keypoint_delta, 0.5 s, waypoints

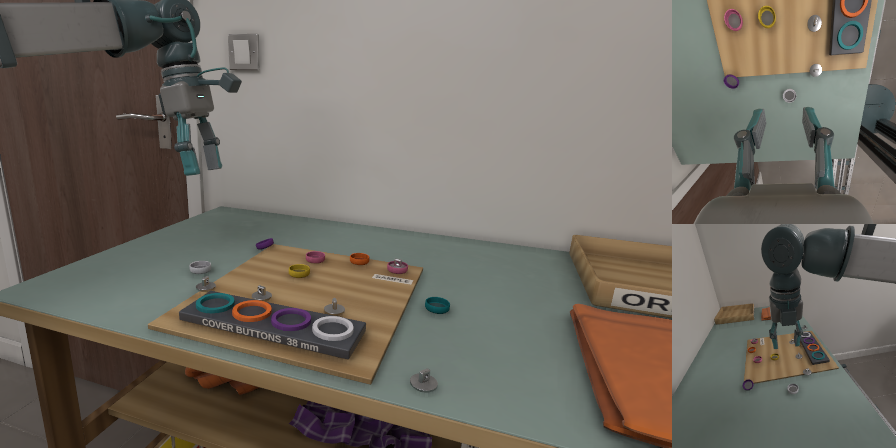R -226 124 754, 19 98 -6, -37 1 -93, 48. Camera 320, 1 28 96, 100 -3 0

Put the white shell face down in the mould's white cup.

R478573477484493537570491533
